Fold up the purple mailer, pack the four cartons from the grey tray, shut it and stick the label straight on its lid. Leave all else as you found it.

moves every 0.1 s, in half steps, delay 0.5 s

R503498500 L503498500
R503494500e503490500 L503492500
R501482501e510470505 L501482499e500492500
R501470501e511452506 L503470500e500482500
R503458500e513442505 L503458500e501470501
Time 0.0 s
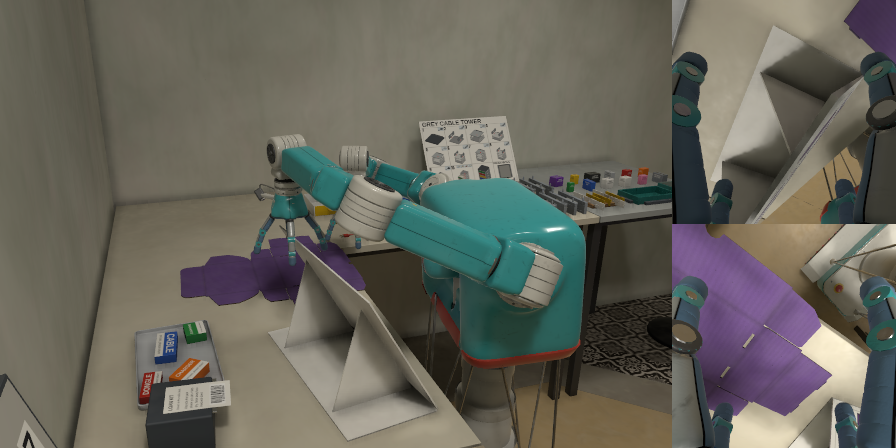C519 R512641632500600500513500401126t500427623i572500623m500572623r428500623e527615697 L476620553500600499487501599126t500573623i573500623m500427623r427500623e517577494

R503448500e511436503 L501446501e504460504
R501444499e507440502 L501444501e504460504
R500448500e507444502 L503448500e504460504
R501458501e507454502 L501458499e503464500
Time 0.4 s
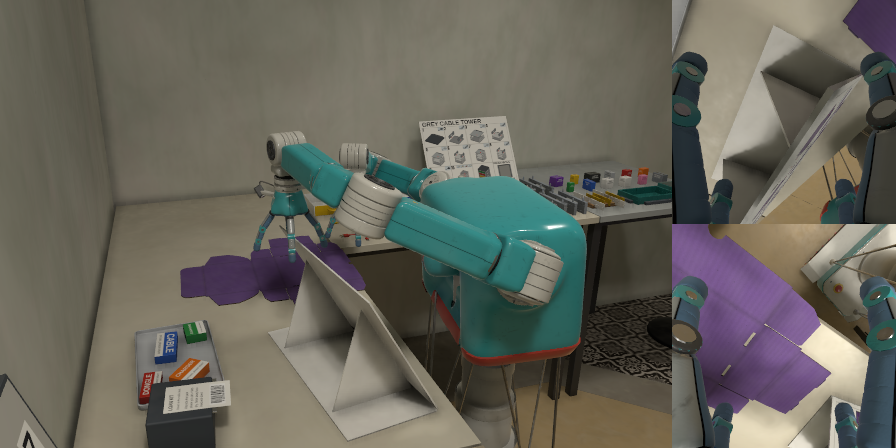C519 R512638632500600500513500401126t500427623i572500623m500572623r428500623e529609698 L477616553500600499487501599126t500573623i573500623m500427623r427500623e517575494

R503458500e506456500 L500458500e501464501
R501458499e504452502 L501456501e501462501
R501456499e506450500 L503456500e503460500
R503456500e504454502 L503458500e503462500
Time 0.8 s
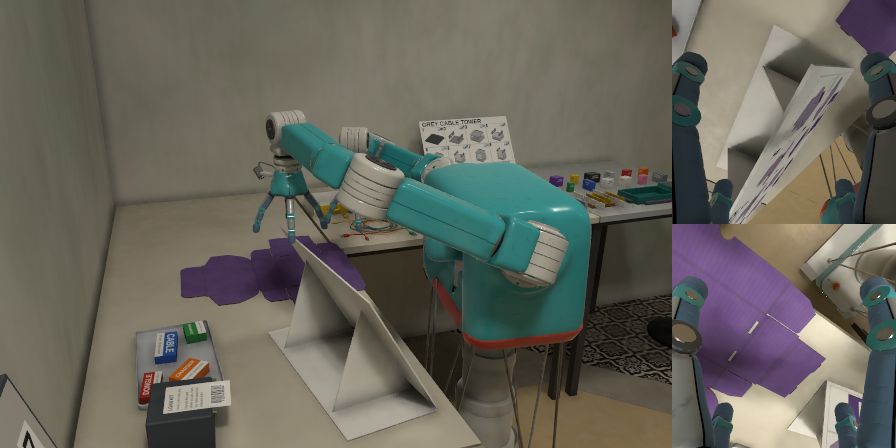C519 R512626632500600500513500401126t500427623i572500623m500572623r428500623e530595699 L477605553500600499487501599126t500573623i573500623m500427623r427500623e518565496

R501456501e504456502 L501458501e501464501
R501456501e504454502 L500456500e501462501
R501458499e504454502 L501458499e501462501
R501464499e504458502 L503464500e500468500
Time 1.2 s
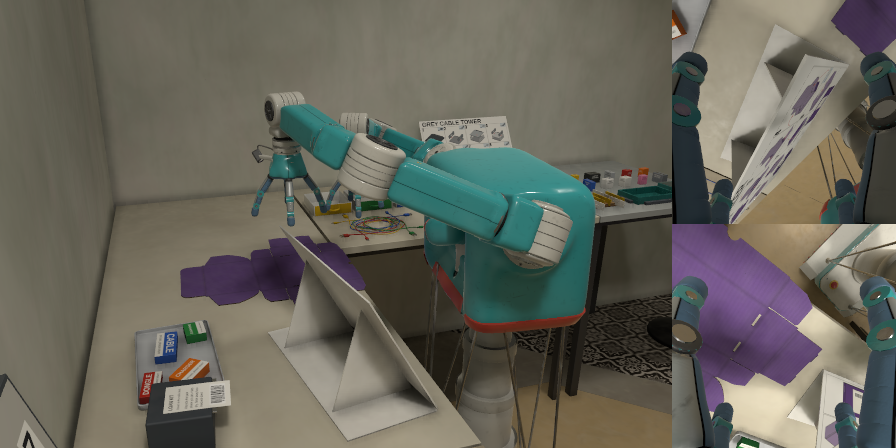C519 R512619632500600500513500401126t500427623i572500623m500572623r428500623e531588699 L477597553500600499487501599126t500573623i573500623m500427623r427500623e518559496

R501474501e506464503 L501474501e497474497
R501488501e504480502
hold
L501498499
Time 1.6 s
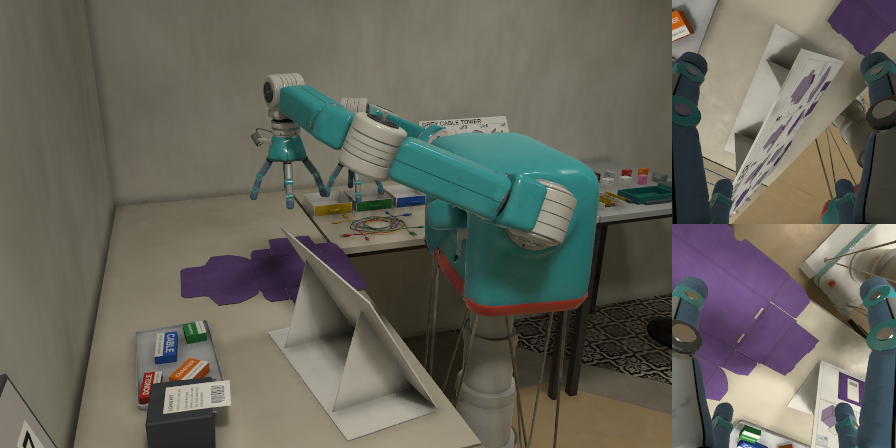C519 R512608632500600500513500401126t500427623i572500623m500572623r428500623e532575699 L476587553500600499487501599126t500573623i573500623m500427623r427500623e519548496

hold
hold
E501500
E516505
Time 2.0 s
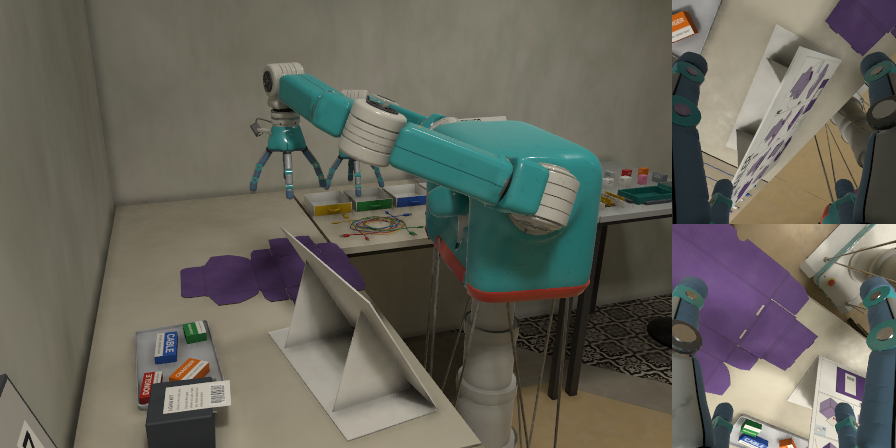C519 R512606632500600500513500401126t500427623i572500623m500572623r428500623e533570699 L476584553500600499487501599126t500573623i573500623m500427623r427500623e518545496

E544514
E578525
E607535
E623540
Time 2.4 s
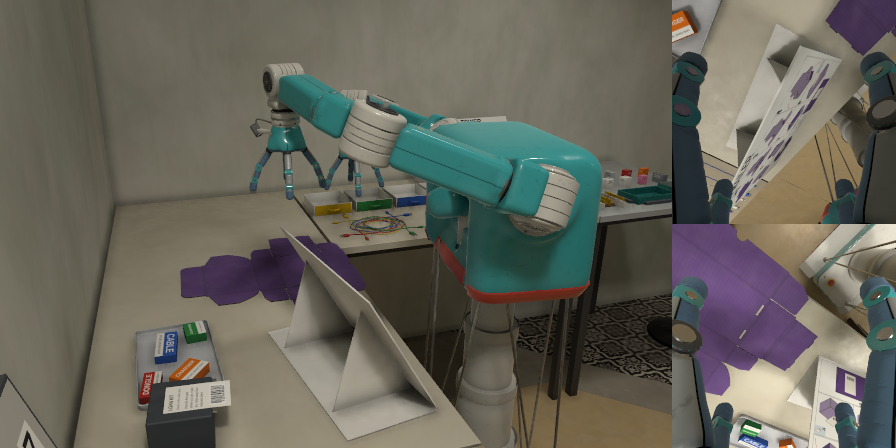C519 R512605632500600500513500401126t500427623i572500623m500572623r428500623e533570699 L476584553500600499487501599126t500573623i573500623m500427623r427500623e518545496

E623540
E606534
E574524
hold
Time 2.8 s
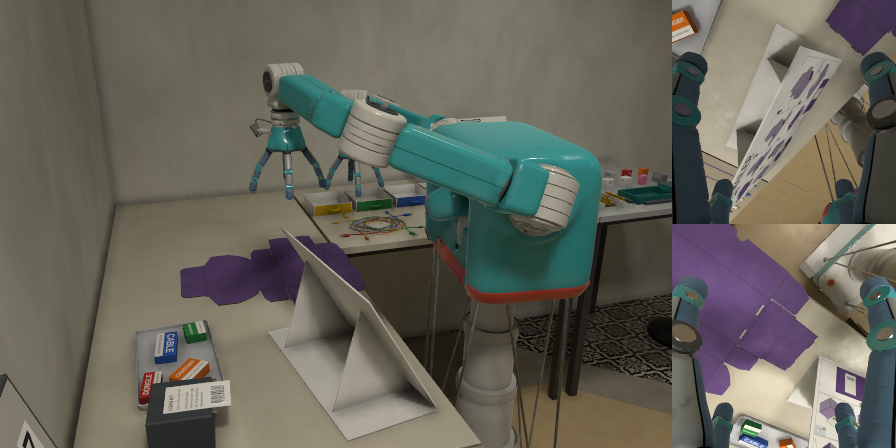C519 R512605632500600500513500401126t500427623i572500623m500572623r428500623e533570699 L476584553500600499487501599126t500573623i573500623m500427623r427500623e518545496

hold
hold
hold
hold
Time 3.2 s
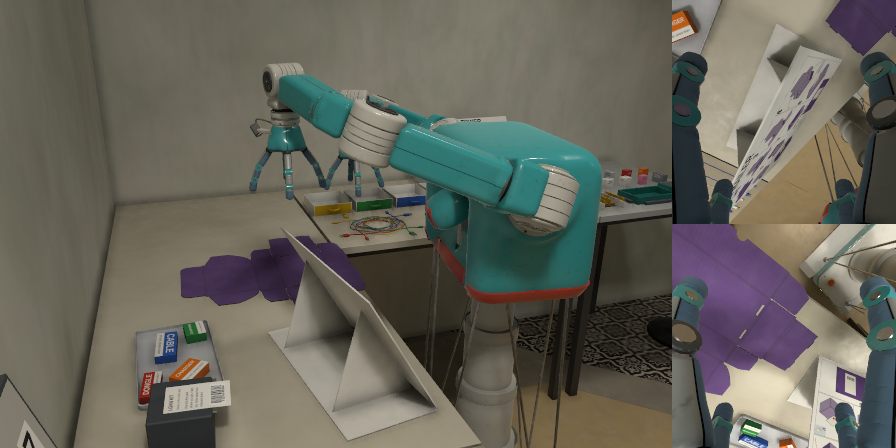C519 R512605632500600500513500401126t500427623i572500623m500572623r428500623e533570699 L476584553500600499487501599126t500573623i573500623m500427623r427500623e518545496

hold
hold
B500500499
B500500495
B500500489
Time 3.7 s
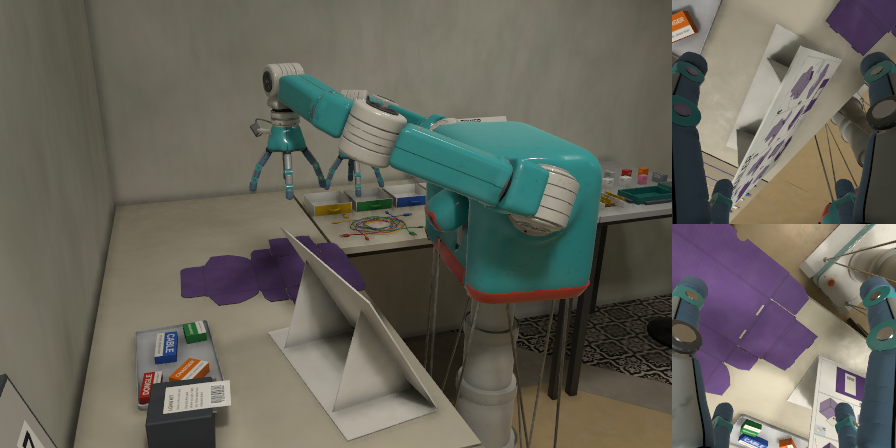C519 R512605632500600500513500401126t500427623i572500623m500572623r428500623e533570699 L476584553500600499487501599126t500573623i573500623m500427623r427500623e518545496

B500500481
B500499475
L504496502 B500498471
B500497466
B500496461
R502498502 B500495457
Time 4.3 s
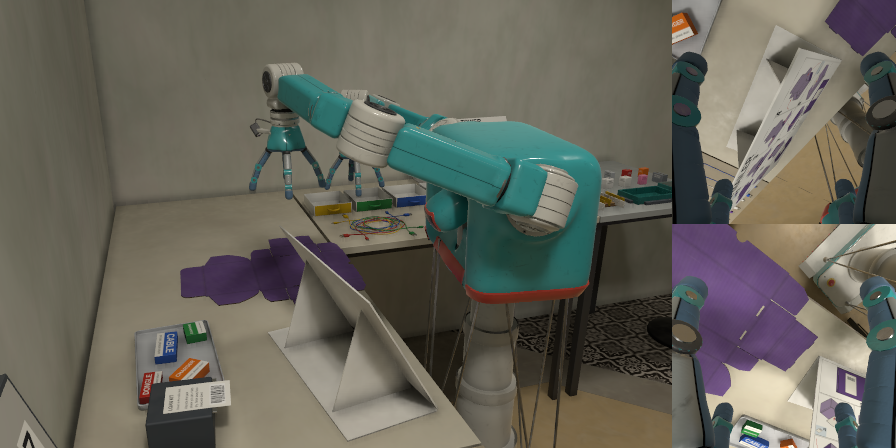C519 R513605633500600500511500401126t500427623i572500623m500572623r428500623e537570700 L476584555500600499489501599126t500573623i573500623m500427623r427500623e516545498

B500494452
L502498502 B500492448
B500490444
B501489439
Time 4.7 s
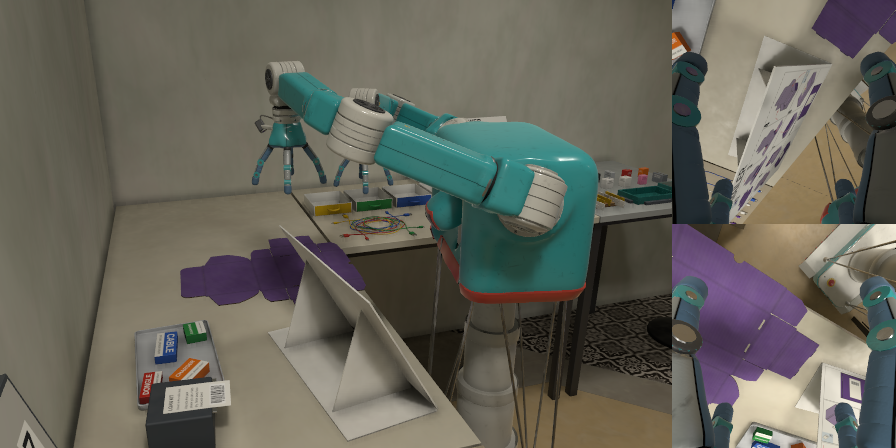C519 R520605639500600500502500400126t500427623i572500623m500572623r428500623e551570704 L476584565500600499499501600126t500573623i573500623m500427623r427500623e510545505

B502487434
B503484431
R501498502 L501498502 B503482432
B503480431
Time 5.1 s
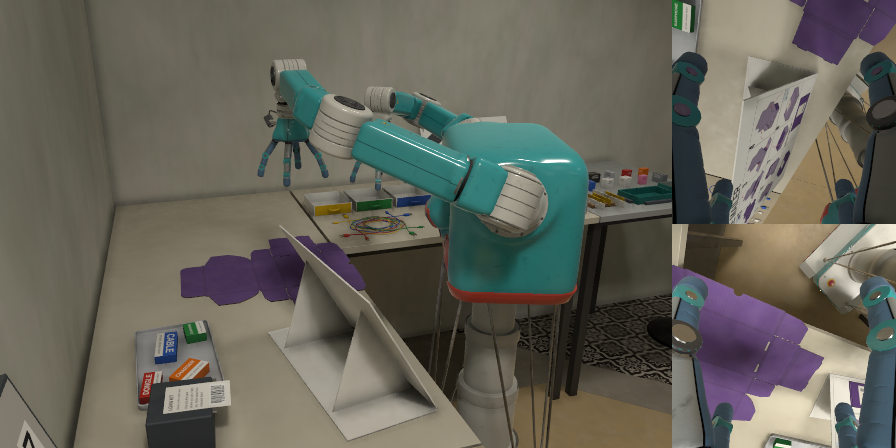C519 R533605648500600500487500401126t500427623i572500623m500572623r428500623e574570707 L478584581500600499514501599126t500573623i573500623m500427623r427500623e502545517

B504477429
B503475428
L501498502 B503472431
B503470427
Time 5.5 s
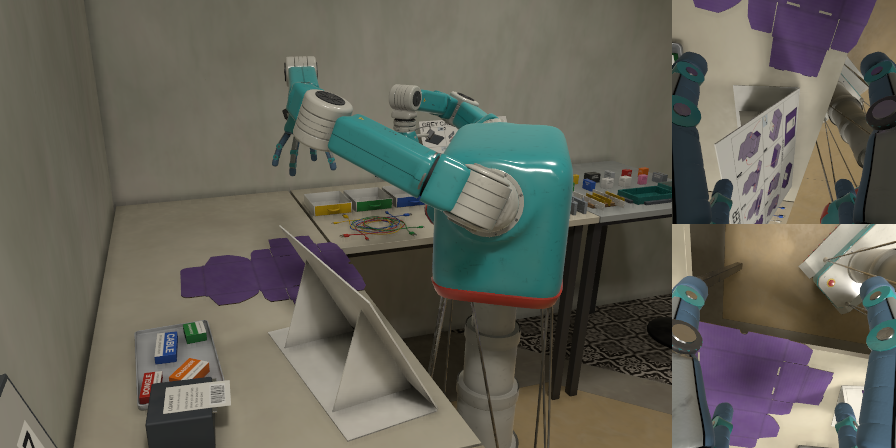C519 R551605656500600500466500406126t500427623i572500623m500572623r428500623e605570706 L483584603499600499534501594126t500573623i573500623m500427623r427500623e493545535

B503467429
L501498501 B502464436
B501461436
B502458438
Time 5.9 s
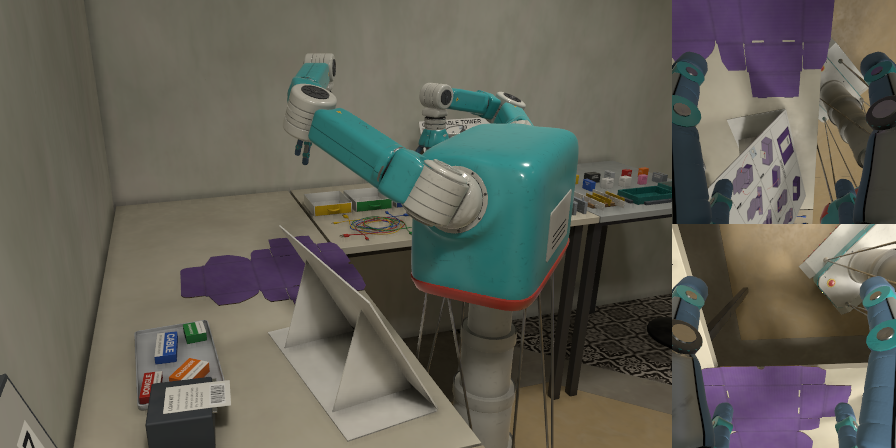C519 R573605662500600500445500417126t500427623i572500623m500572623r428500623e638570696 L494584626499600499555501583126t500573623i573500623m500427623r427500623e488545559

R502498501 B501455439
B501453438
B501450441
B500447444
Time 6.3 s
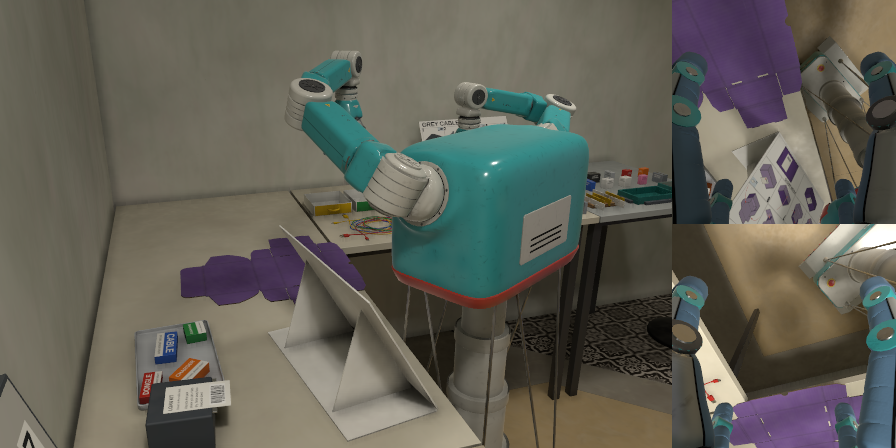C519 R597605662500600500424500435126t500427623i572500623m500572623r428500623e669570678 L512584649499600500576501565126t500573623i573500623m500427623r427500623e488545586

B500444446
B499442448
B499439451
B499437455
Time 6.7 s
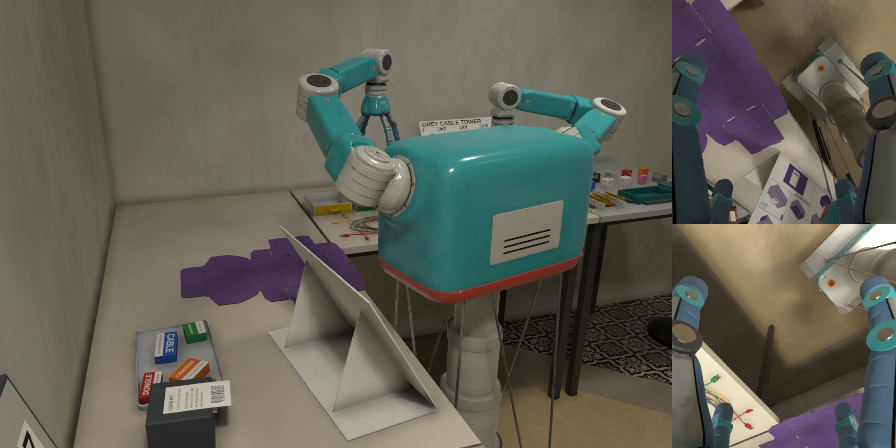C519 R619605657500600500410500456126t500427623i572500623m500572623r428500623e691569655 L532584665499600500590501544126t500573623i573500623m500427623r427500623e493545610

B499435460
B500432462
B501431458
B502430447
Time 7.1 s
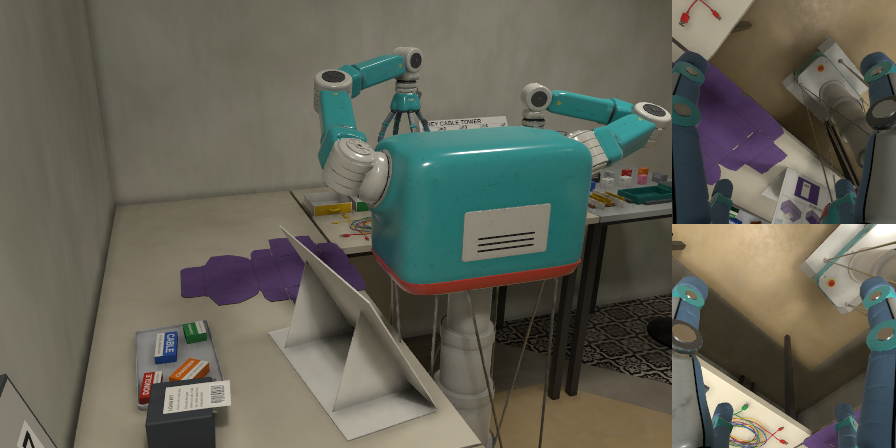C519 R636605649500600500403500477126t500427623i572500623m500572623r428500623e707570631 L554584676499600500597501523126t500573623i573500623m500427623r427500623e503545630

B504429440
L508498498 B509426465
L499500508 B510424487
B508424492
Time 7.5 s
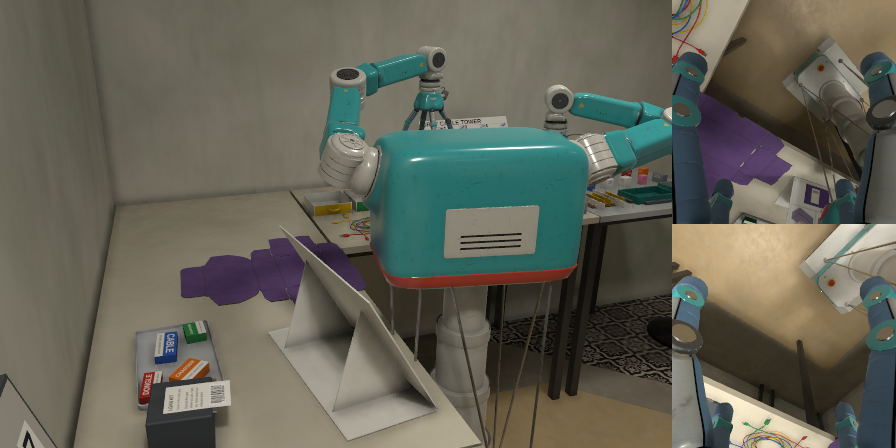C519 R645605641500600500401500489126t500427623i572500623m500572623r428500623e712570616 L567584679499600500599501510126t500573623i573500623m500427623r427500623e510545639

R499496496 B507423498
B506422504
B505421509
B504421511
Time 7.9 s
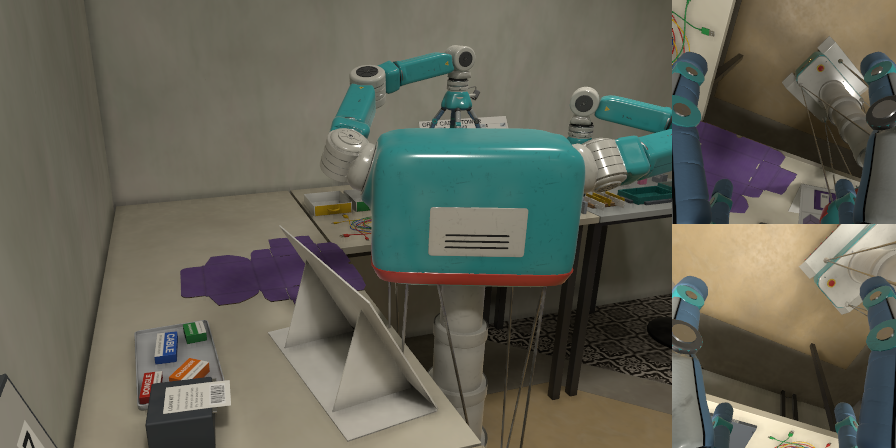C519 R657605629500600500400500508126t500427623i572500623m500572623r428500623e718570592 L588584681499600500600501492126t500573623i573500623m500427623r427500623e524545652

hold
L497496496
hold
hold
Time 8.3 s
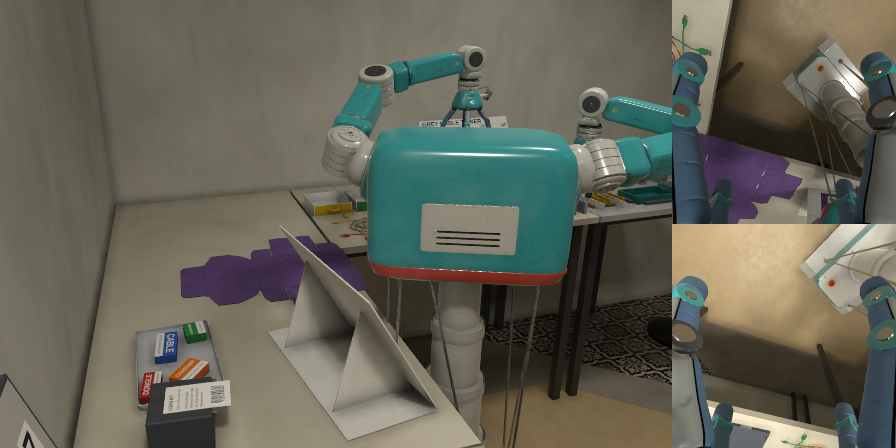C519 R660605627500600500401500514126t500427623i572500623m500572623r428500623e719569588 L593584682499600500599501486126t500573623i573500623m500427623r427500623e527545656

hold
hold
hold
R495496497
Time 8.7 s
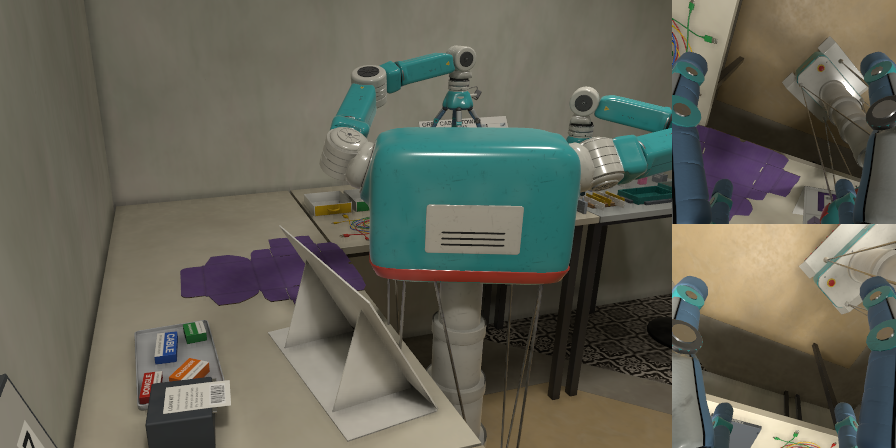C519 R657605630500600500400500509126t500427623i572500623m500572623r428500623e718570591 L588584682499600500600501491126t500573623i573500623m500427623r427500623e525545654

hold
hold
L502496498 B503500504
B510499524
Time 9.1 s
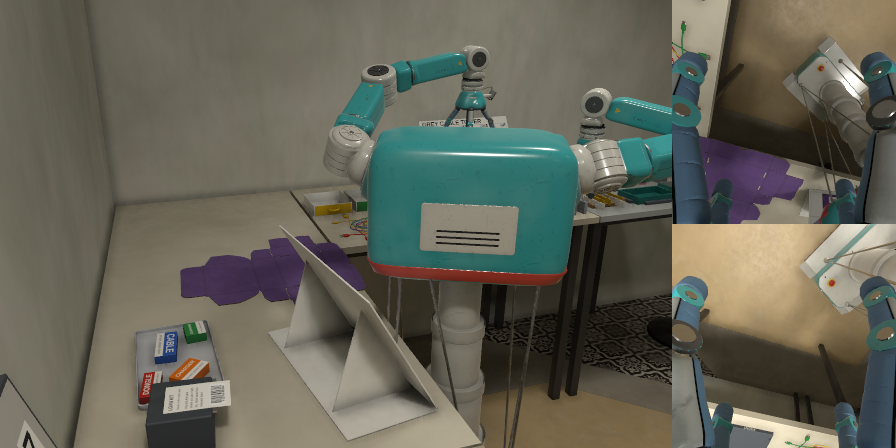C519 R659605629500600500401500512126t500427623i572500623m500572623r428500623e719570595 L591584683499600500599501488126t500573623i573500623m500427623r427500623e524545654

B518499514
L496498503 B532499497
B541499500
B548499493
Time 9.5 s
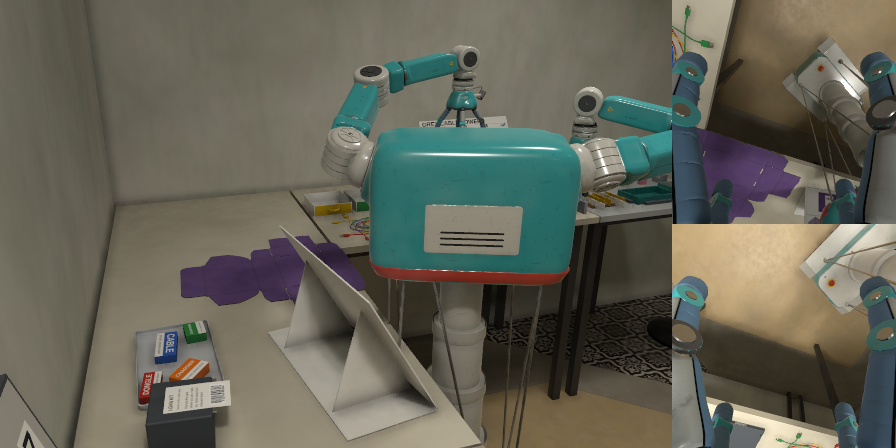C519 R659605627500600500401500512126t500427623i572500623m500572623r428500623e719570589 L592584681499600500599501487126t500573623i573500623m500427623r427500623e526545655

B555499486
B561498482
B564498481
B566497481
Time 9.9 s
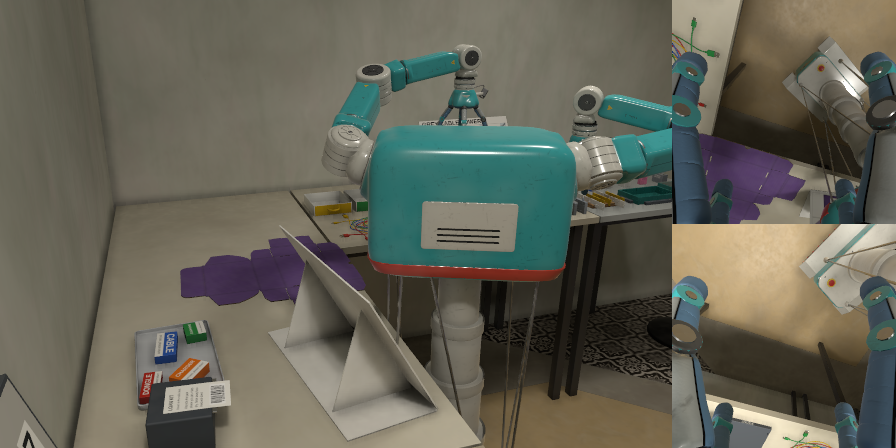C519 R661605635500600501401500513126t500427623i572500623m500572623r428500623e721570600 L594583690499600501599501487126t500573623i573500623m500427623r427500623e529545667

B567497480
B567497482
B565496485
B560496486
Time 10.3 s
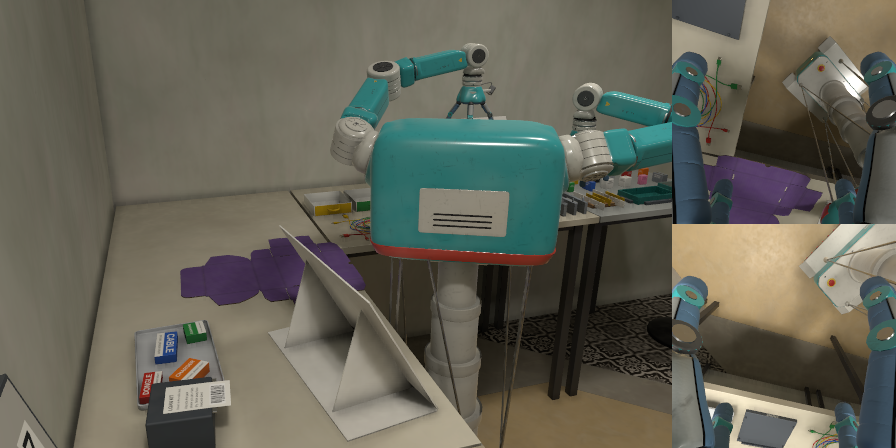C519 R668605654500600501402500520126t500427623i572500623m500572623r428500623e726570614 L605584714499600501598501480126t500573623i573500623m500427623r427500623e540545697

B555495493
B549495497
B541495503
B532494508
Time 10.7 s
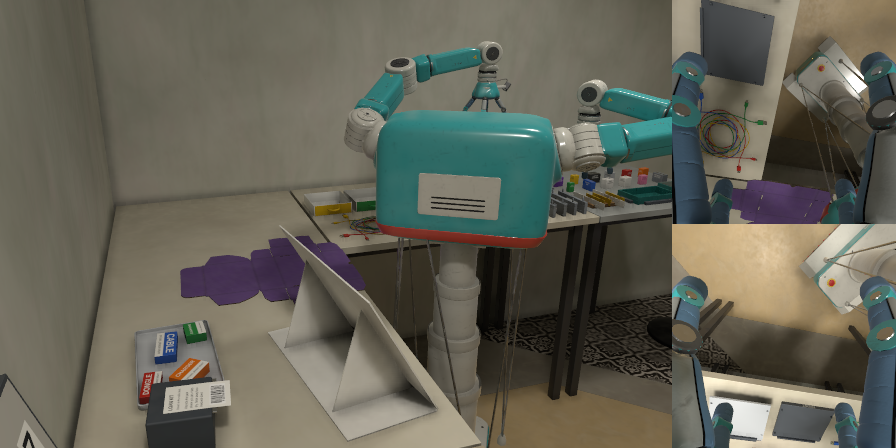C519 R678605672500600500404500529126t500427623i572500623m500572623r428500623e730570624 L620584736499600500596501471126t500573623i573500623m500427623r427500623e551545721

B523494513
B513494518
hold
hold
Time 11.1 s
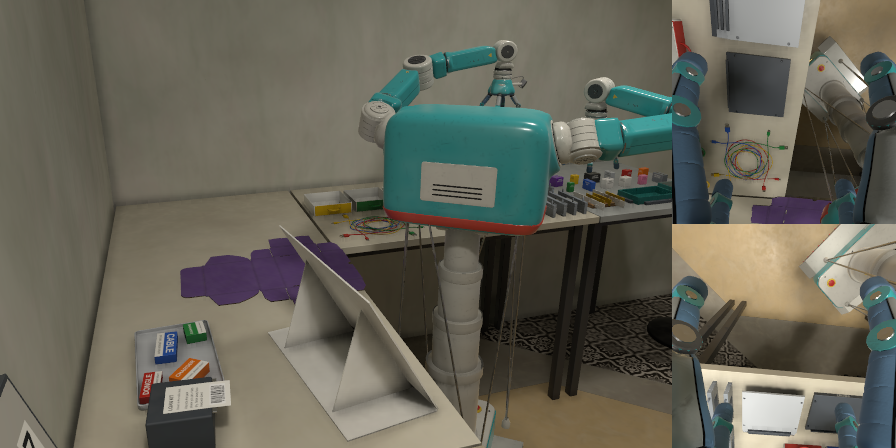C519 R690605688500600500407500538126t500427623i572500623m500572623r428500623e737570636 L639584758499600500592501462126t500573623i573500623m500427623r427500623e570545751

hold
hold
hold
hold
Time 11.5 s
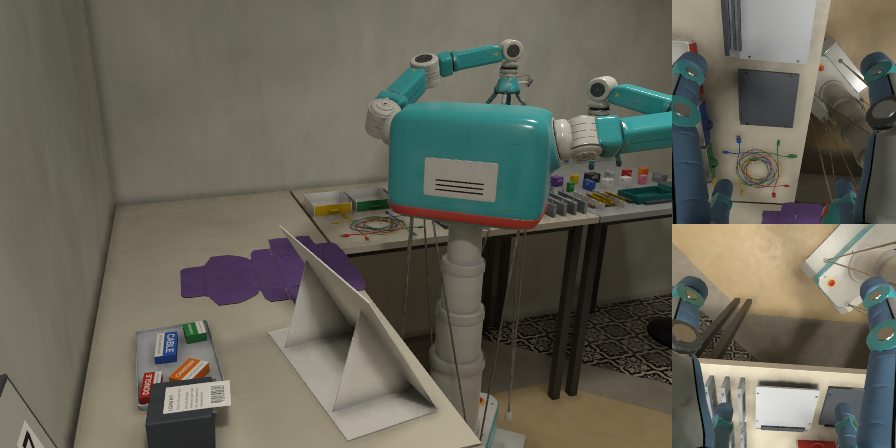C519 R693605694500600500407500538126t500427623i572500623m500572623r428500623e740569642 L642584764499600500592501462126t500573623i573500623m500427623r427500623e571545756

hold
B500500500
B500500501
B501500504
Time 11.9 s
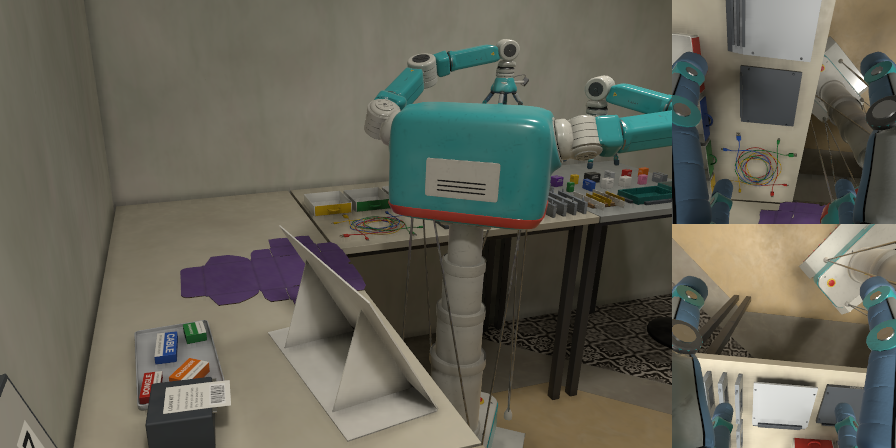C519 R692605696500600500407500536126t500427623i572500623m500572623r428500623e740570644 L640584765499600501593501463126t500573623i573500623m500427623r427500623e570545755

B501500509
B500500516
B500501521
L497496497 B501502524
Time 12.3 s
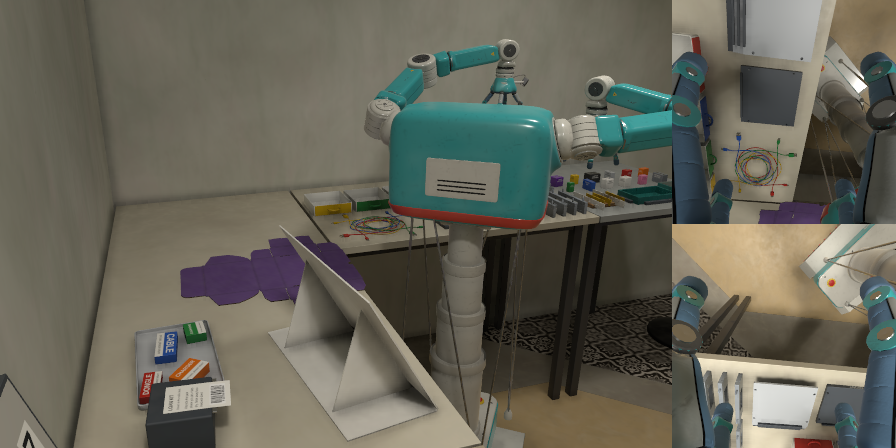C519 R692605696500600500407500536126t500427623i572500623m500572623r428500623e740570644 L640584765499600500593501464126t500573623i573500623m500427623r427500623e570545755

R500498500 B501503528
B500503534
R498498501 B500504538
B500506542
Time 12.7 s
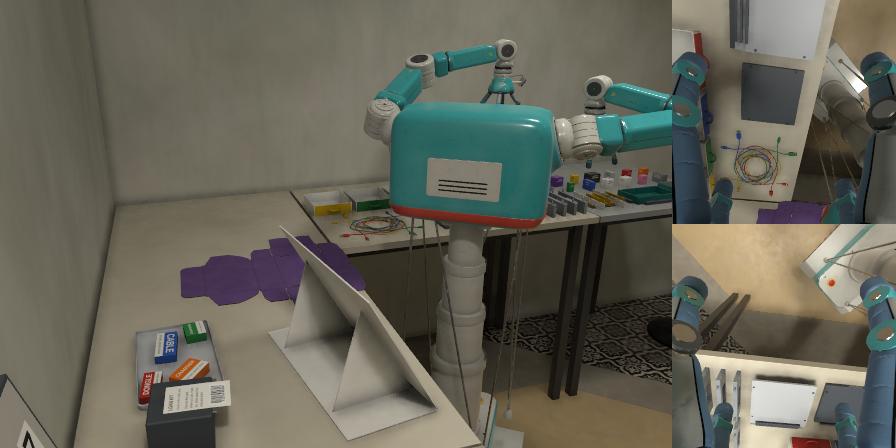C519 R691605699500600500406500533126t500427623i572500623m500572623r428500623e741570651 L636584767499600500594501467126t500573623i573500623m500427623r427500623e566545754

B500507546
L498498501 B501508551
B501510555
B500512557
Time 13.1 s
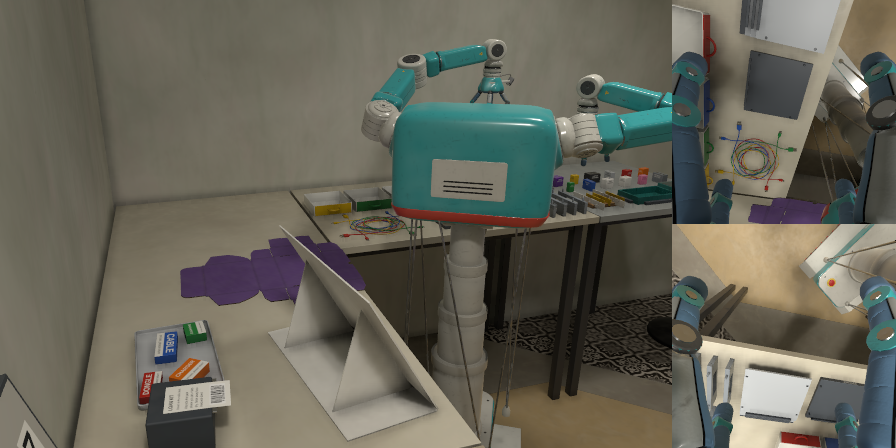C519 R688605708500600500403500524126t500427623i572500623m500572623r428500623e742570665 L627584770499600500597501476126t500573623i573500623m500427623r427500623e558545751

R500498500 B499513559
B499516560
B498518563
B497520565
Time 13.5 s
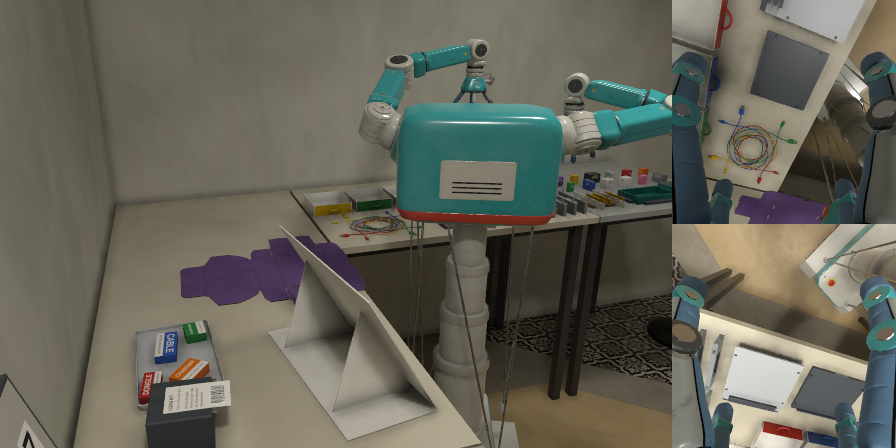C519 R681605721500600500400500509126t500427623i572500623m500572623r428500623e741570689 L611584773499600500600501490126t500573623i573500623m500427623r427500623e545545744

B497522569
B497525571
R498498502 B496527573
L499498498 B496530578
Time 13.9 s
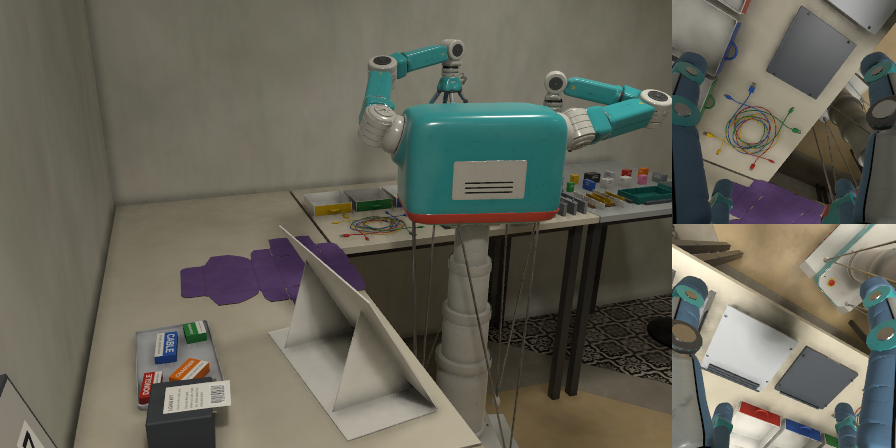C519 R668605738500600500401500490126t500427623i572500623m500572623r428500623e734570718 L590584775499600500599501510126t500573623i573500623m500427623r427500623e531545734

B497533582
R498498499 B498536583
B500538583
B502541581
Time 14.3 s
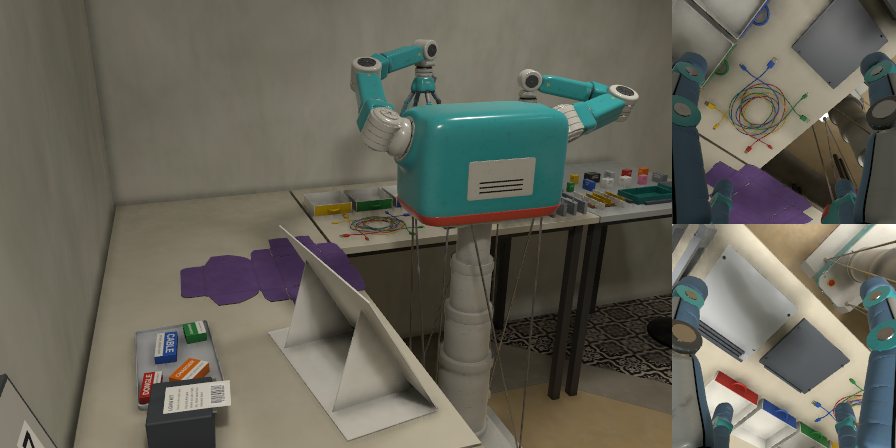C519 R654605751500600500404500471126t500427623i572500623m500572623r428500623e724570741 L570584774499600500596501529126t500573623i573500623m500427623r427500623e521545723

B504544578
B506547576
L496498499 B506549569
B506551565
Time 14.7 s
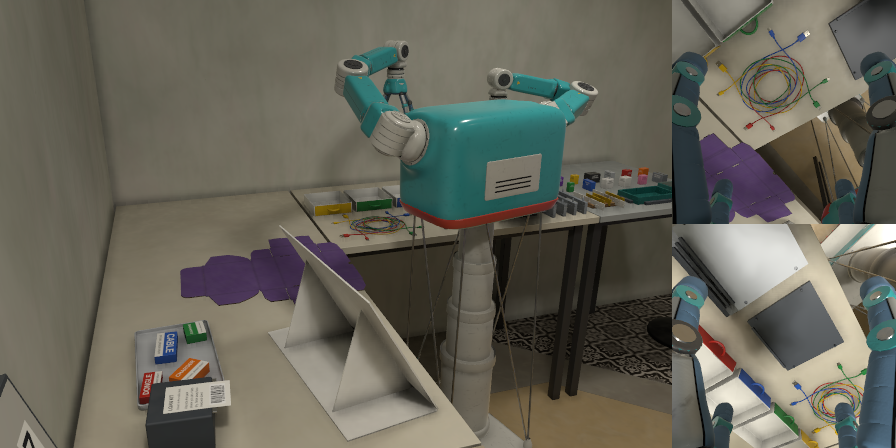C519 R629605765500600500416500446126t500427623i572500623m500572623r428500623e695570778 L542584762499600500584501554126t500573623i573500623m500427623r427500623e508545697

R503496497 B507554561
B507557558
B505559559
B505562559
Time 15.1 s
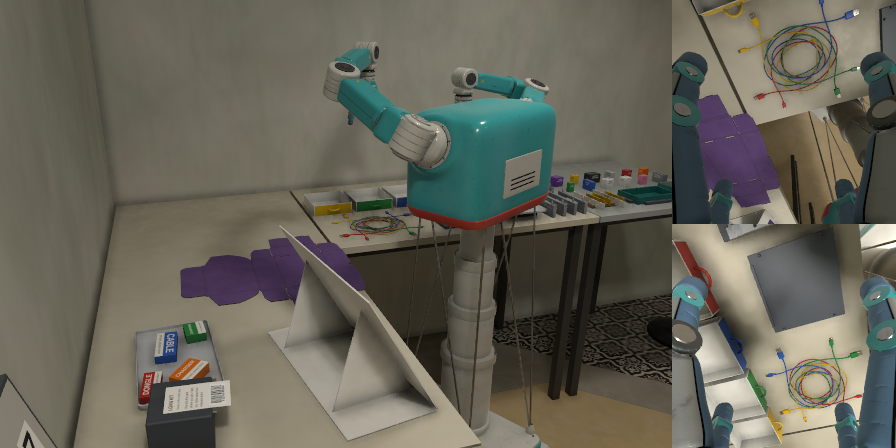C519 R604605771500600500432500427126t500427623i572500623m500572623r428500623e669570798 L520584747499600500568501573126t500573623i573500623m500427623r427500623e503545679

B506564555
B505567553
B504569551
B503571548
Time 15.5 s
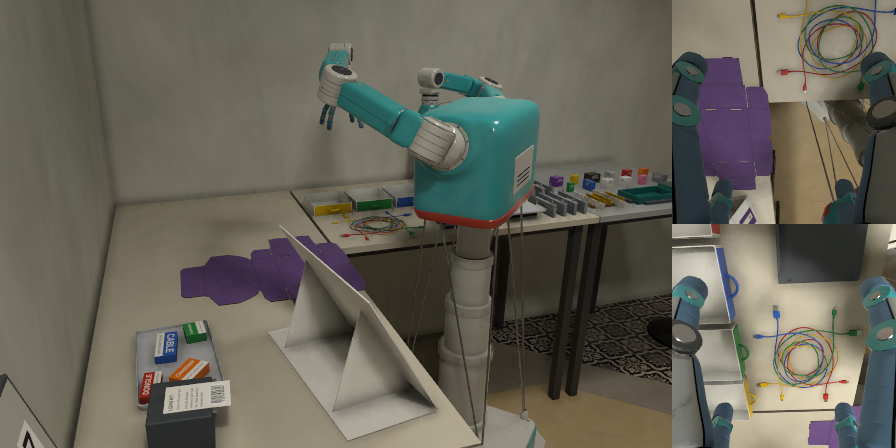C519 R572605772500600500455500411126t500427623i572500623m500572623r428500623e622570817 L498584726499600499545501589126t500573623i573500623m500427623r427500623e502545653

B503574544
R502498500 B503576541
B502578538
B501580534
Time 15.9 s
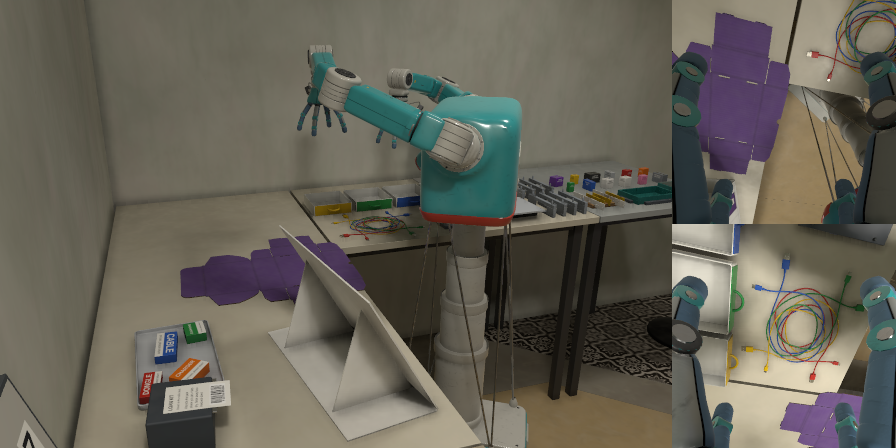C519 R546605766500600500477500403126t500427623i572500623m500572623r428500623e585570822 L485584704500600499523501597126t500573623i573500623m500427623r427500623e505545635

B501582530
B501584526
B500585522
L500498500 B499587518
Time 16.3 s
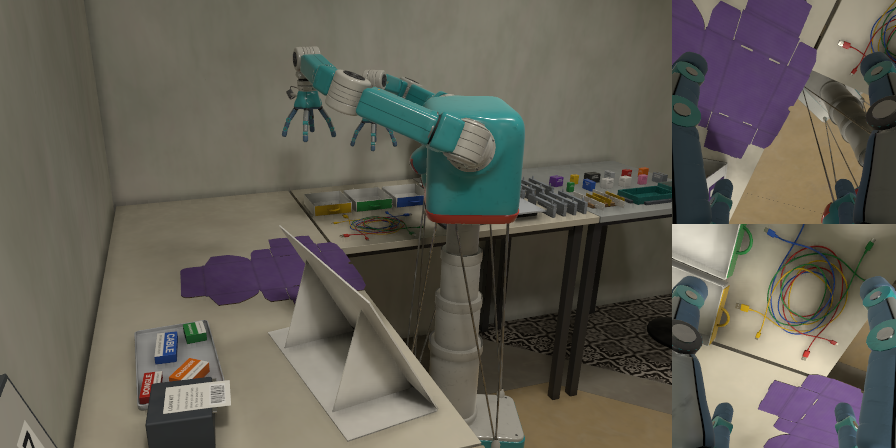C519 R525605757500600500497500400126t500427623i572500623m500572623r428500623e553570819 L478584684500600499503501600126t500573623i573500623m500427623r427500623e511545620

B499588513
R504498500 B499590509
B498591505
B497592500
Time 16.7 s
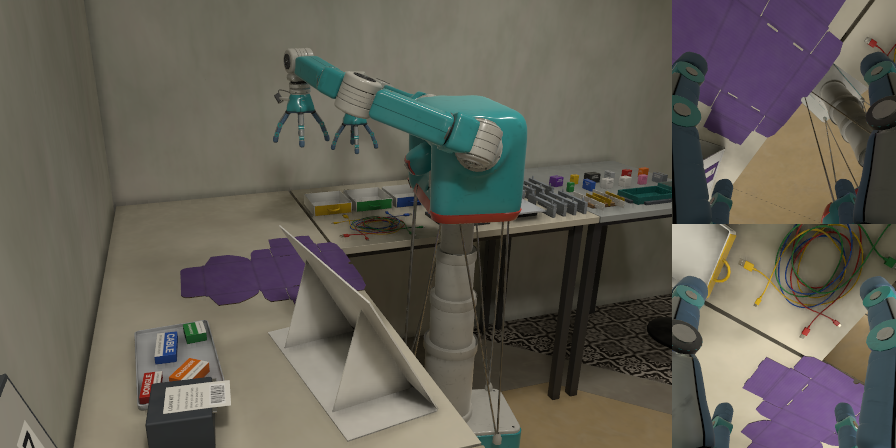C519 R510605747500600500512500401126t500427623i572500623m500572623r428500623e529570813 L474584668500600499488501599126t500573623i573500623m500427623r427500623e517545610

B497593495
B496594490
L504496503 B496595485
hold
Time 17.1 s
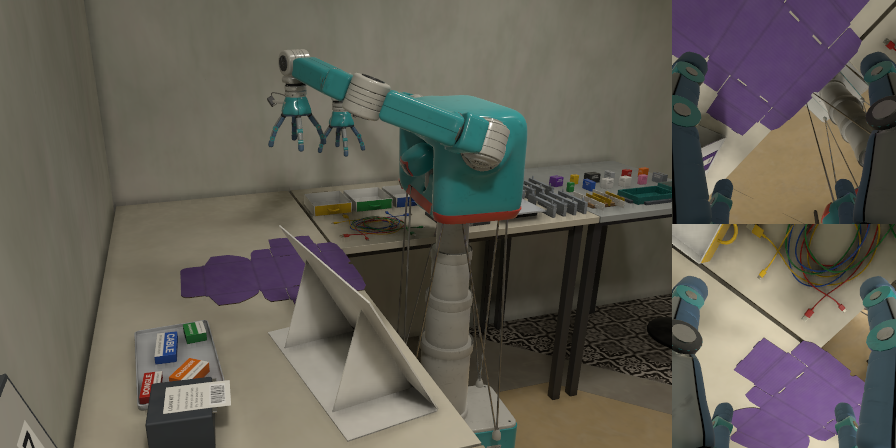C519 R501605739500600500522500403126t500427623i572500623m500572623r428500623e514570807 L473584657500600499478501598126t500573623i573500623m500427623r427500623e521545604

hold
L497500492
hold
hold
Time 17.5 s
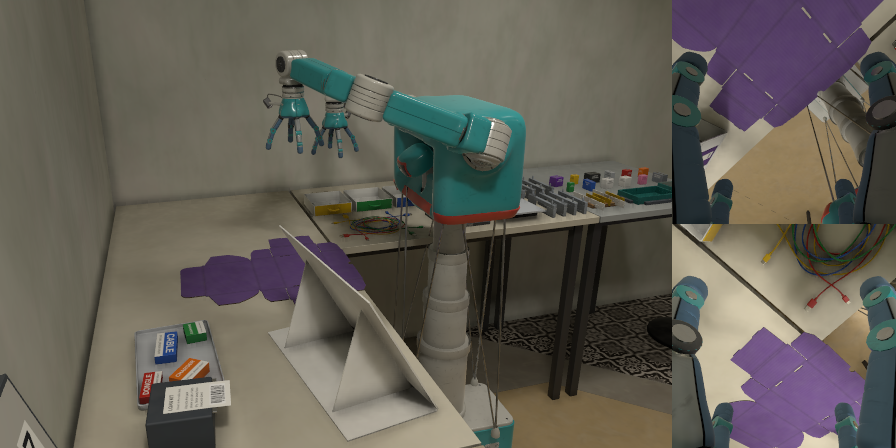C519 R499605737500600500523500403126t500427623i572500623m500572623r428500623e513570807 L471584654500600499477501597126t500573623i573500623m500427623r427500623e520545603

hold
hold
hold
hold
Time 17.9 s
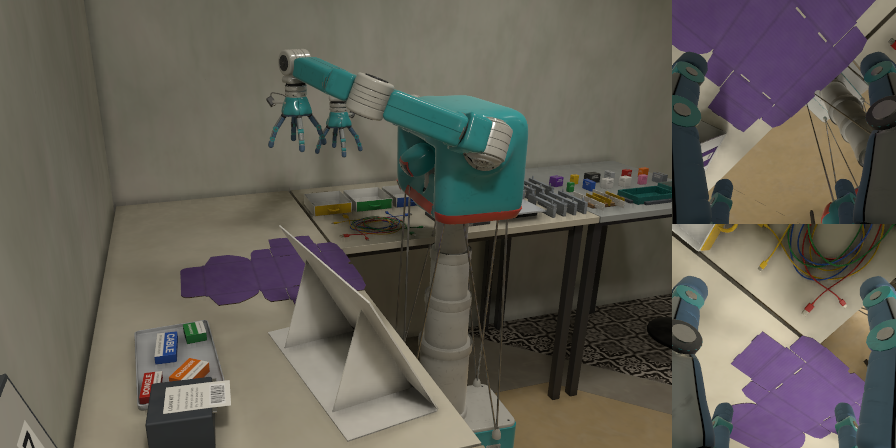C519 R497605734500600500527500404126t500427623i572500623m500572623r428500623e508570804 L473584650500600499473501596126t500573623i573500623m500427623r427500623e523545600

hold
L498500500 B496500480
R506498510 B483502464
B470500483
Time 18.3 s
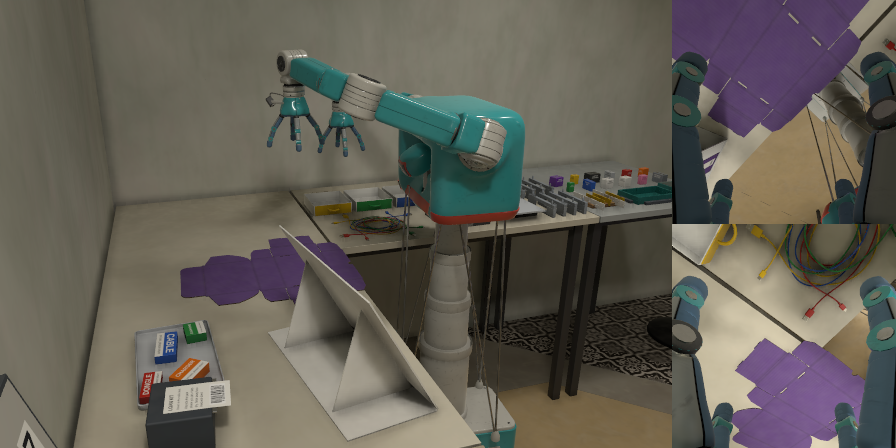C519 R504605741499600500519500402126t500427623i572500623m500572623r428500623e519570808 L474583660500600499482501598126t500573623i573500623m500427623r427500623e519545605

B468500485
B478495515
R487500494
hold
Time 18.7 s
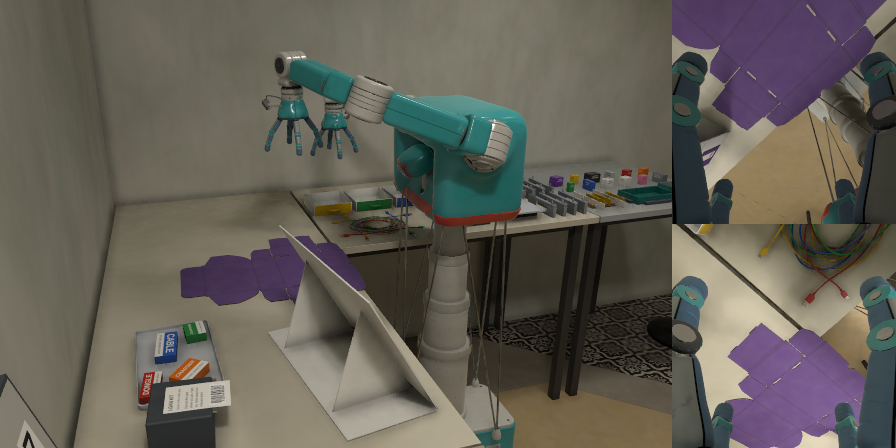C519 R498605734500600501524500403126t500427623i572500623m500572623r428500623e513570805 L472585652501600500477500597126t500573623i573500623m500427623r427500623e521545602

hold
hold
hold
hold
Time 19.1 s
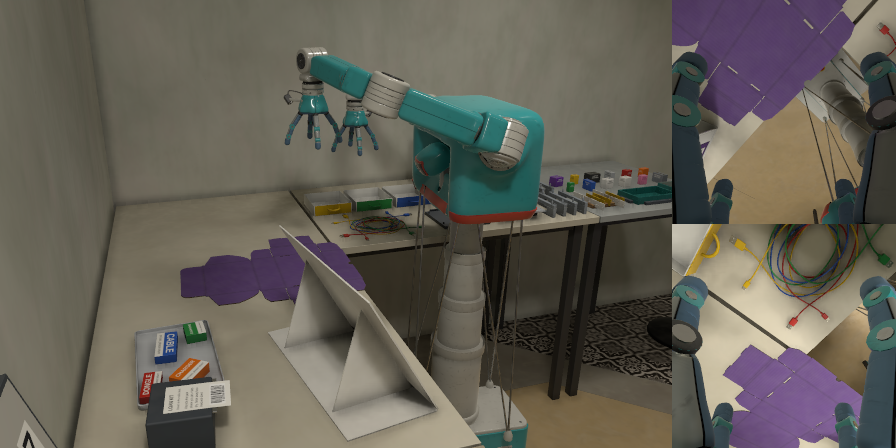C519 R514605740499600500521500402126t500427623i572500623m500572623r428500623e528570808 L485583658499600499479501598126t500573623i573500623m500427623r427500623e529545605

hold
hold
hold
hold
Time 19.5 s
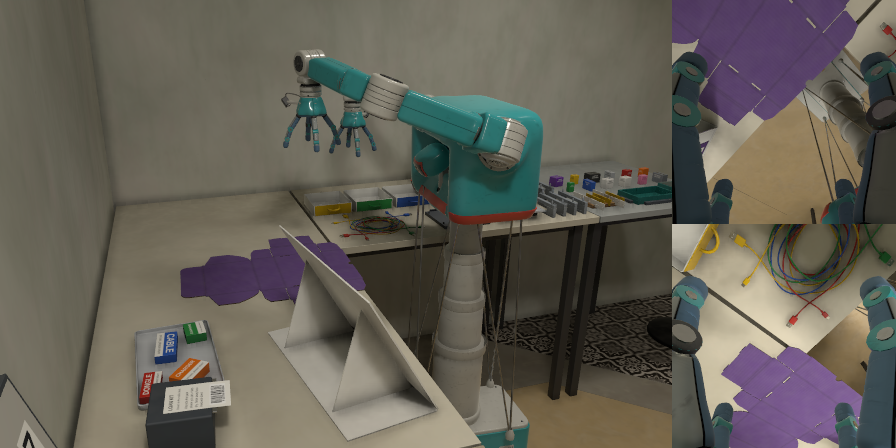C519 R513605739500600500521500402126t500427623i572500623m500572623r428500623e528570808 L485583658500600499479501598126t500573623i573500623m500427623r427500623e530545605

B500500500
L501500504504500499500
L506502511509502497500
L505504519515504496500e499506494
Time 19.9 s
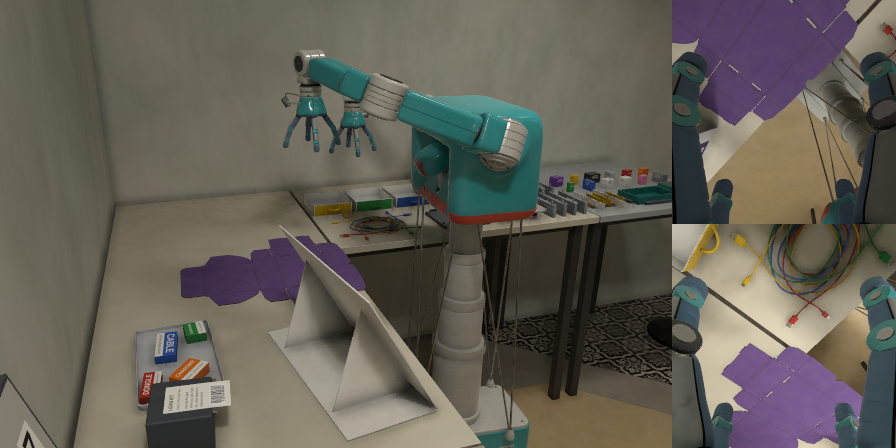C519 R513605739500600500521500402126t500427623i572500623m500572623r428500623e528570808 L484584657500600499479501598126t500573623i573500623m500427623r427500623e530545604

L506508529523504494500e500506490
L509508536532504491500e499510484
L510504542538504490500e497514481
L511500548544504489500e497516479
